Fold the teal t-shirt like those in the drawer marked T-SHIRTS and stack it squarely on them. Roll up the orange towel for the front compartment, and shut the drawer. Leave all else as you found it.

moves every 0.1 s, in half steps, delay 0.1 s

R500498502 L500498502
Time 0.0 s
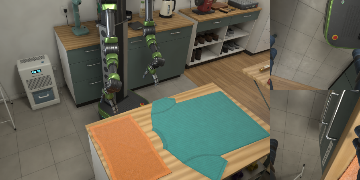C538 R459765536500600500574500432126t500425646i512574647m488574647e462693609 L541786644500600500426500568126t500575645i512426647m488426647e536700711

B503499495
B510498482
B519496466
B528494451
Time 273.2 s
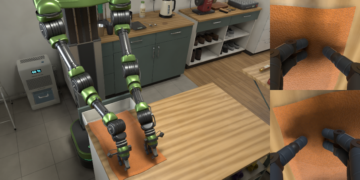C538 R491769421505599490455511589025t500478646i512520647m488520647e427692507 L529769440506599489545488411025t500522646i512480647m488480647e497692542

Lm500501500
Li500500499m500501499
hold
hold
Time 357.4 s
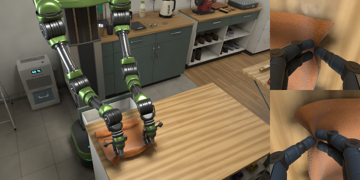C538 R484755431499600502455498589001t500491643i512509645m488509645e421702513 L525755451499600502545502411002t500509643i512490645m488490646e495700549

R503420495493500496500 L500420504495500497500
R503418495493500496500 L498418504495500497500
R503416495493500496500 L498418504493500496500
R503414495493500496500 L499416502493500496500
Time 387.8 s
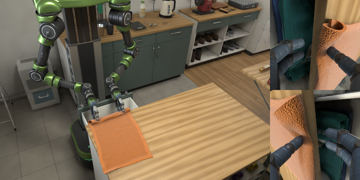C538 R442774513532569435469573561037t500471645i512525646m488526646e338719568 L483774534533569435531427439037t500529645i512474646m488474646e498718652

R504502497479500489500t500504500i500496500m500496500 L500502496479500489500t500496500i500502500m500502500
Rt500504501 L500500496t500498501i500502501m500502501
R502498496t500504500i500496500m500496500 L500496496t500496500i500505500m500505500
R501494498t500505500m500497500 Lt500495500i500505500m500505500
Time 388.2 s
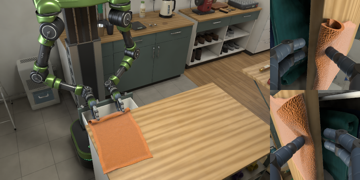C538 R442774513536558427474582551031t500474645i512522646m488522646e339720566 L484774533537557427526418449033t500526645i512476647m488476647e499719649

R502494496t500505500i500496500m500496500 L501494498498502499500t500495500i500505500m500505500
R501494498t500505500 L501494498t500495500i500504500m500504500
R501494498t500505500i500496500m500496500 L501492498t500495500i500504500m500504500
R501492498t500503499i500499500m500499500 L501492498t500498500i500501500m500501500
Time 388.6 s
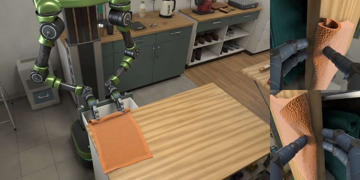C538 R443773512537557427474582551022t500479646i512518646m488518646e340720566 L484773533537556426525417450023t500522646i512481647m488481647e499719649

R501492498t500506498i500496499m500496499 L501492498502500501500t500495498i500504499m500504499
R501492498t500502499i500500501m500500501 L501492498t500498500i500501500m500501500
R501494498502498501500t500504499i500498499m500498499 L501494498504500502500t500496499i500503499m500503499
R501494498t500501501i500498501m500498501 L501494498t500494498i500505498m500505498
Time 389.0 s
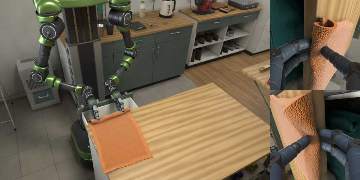C538 R443772512537557427474582551015t500483645i512516646m488516646e339719566 L484772532537557426525418449016t500518645i512484646m488485646e499719650

R500496500502500501500i500499500m500499500 Lt500492497i500506498m500506498
Rt500503499i500497499m500496499
Rt500508497i500493498m500493498
Rm500493498 Lt500496499i500503500m500503500
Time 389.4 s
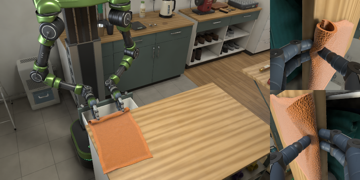C538 R443771512536558427473581552013t500485645i512514646m488514646e339719567 L484771532536558427526418448007t500513643i512489645m488488645e498719651

hold
Rt500505498i500496499m500496499 Lm500503499
Lt500495499i500503499m500504499
Rm500496499
Li500503499
Lt500494498i500504499m500504499
hold
Lm500505499
Rt500506498
hold
Li500504499
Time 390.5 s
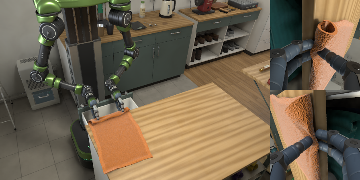C538 R443771512536558427474581552005t500488644i512509645m488510646e339719567 L484771532536558427526418448005t500512644i512490646m488490646e498719651

hold
Rm500495498 L502502501
Lt500497499i500502499m500502499
hold
L500500500
Rm500496499 Lt500496499m500503499
R500498500502500501500 L500498500502498501500t500495498i500503499m500504499
R499494497512500506500 L501496498512498506500t500494498i500504499
R499490497523500512500 L502490496523498512500t500493497m500505498
R500488496532500516500 L502486496532500516500
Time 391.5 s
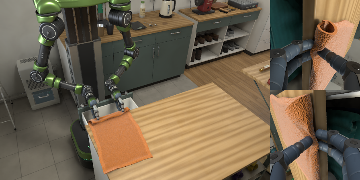C538 R443771512536560428473580553005t500488644i512509645m488510646e339719567 L484771532536559428527420447005t500512644i512490646m488490646e498719651

R502486496536500518500i500496499 L502484496536500518500t500497499i500502499m500503499
R502484496537500519500 L503486495537500519500t500496499
R505484496538500517500m500495498 L503484495537500519500t500495499i500503499m500503499
R505484494538500517500 L504484493536502518500t500494498i500504499m500504499
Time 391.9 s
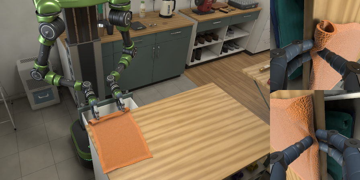C538 R443769511529576441466565568005t500488644i512509646m488511646e339719572 L485770532530576442534435433005t500512644i512490646m488490646e494719653

R505486494537500516500 L504486493536502518500t500493497i500505498m500505498
R504486493537498519500 L505486491537500519500m500506498
R505488491541498521500 L505488491541500521500
R505488489543498522500 L504488488543500522500
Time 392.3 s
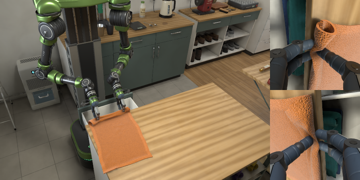C538 R443767510520589459461545580004t500489644i512509646m488510646e345721577 L485768531521589459540454421004t500511644i512491646m488490646e487721651

R508488488543498522500 L504488488543502522500
R508488488543498522500 L505488487543502522500
R508488488543500522500 L506488488545502523500
R508490488545500523500 L507490486545502523500
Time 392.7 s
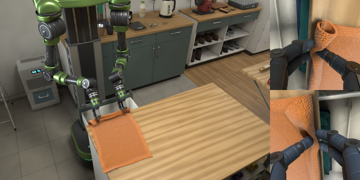C538 R444766509509598482456520588004t500489644i512509646m488510646e358725577 L486766530509598482545480413003t500511644i512491646m488490646e480725640

R507492486545500523500 L507492486545502523500
R508494484545498523500 L506494483543500522500
R509496482545500523500 L507496481545500523500
R509496482545500523500 L510496480545500523500
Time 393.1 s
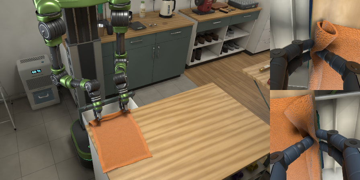C538 R445765507496600508455491589004t500489644i512510646m488510646e373728569 L487765527496600507545508411003t500511644i512490646m488490646e477728623

R510496480545500523500 L510496480545500523500
R510496480545500521500 L510496480545500521500
R510498480543500522500 L509498482545500521500
R509500482541500521500 L509500482541500521500
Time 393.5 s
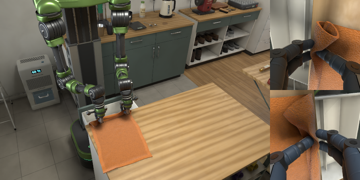C538 R447764504483593533458463583003t500490643i512510646m488510646e387728557 L488765525483593532542536417003t500510644i512490646m488491646e479728604

R508500484537500519500 L508500484537500519500
R507500486534500517500 L507502486534500517500
R506502488534500517500 L506502488532500516500
R506504488534500517500 L506504488532500516500
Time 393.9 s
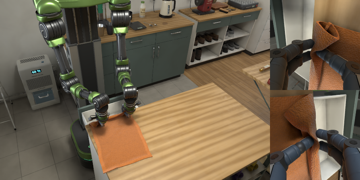C538 R448764501473581553464441572003t500490643i512510646m488511646e397725546 L489765522473581553536559428003t500510644i512490646m488491646e482725589

R505506487532500516500 L506504488532500516500
R506506488532500516500 L506506488534500517500
R505506489530500515500 L505506489532500516500
R504504493521500511500 L504504493521500511500
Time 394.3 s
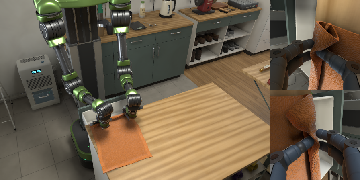C538 R449765499466566567470425559003t500490643i512510646m488511646e405721536 L490765520466566567530575441002t500510644i512490646m488491646e486721578

hold
R499498502504500502500
R498498504
hold
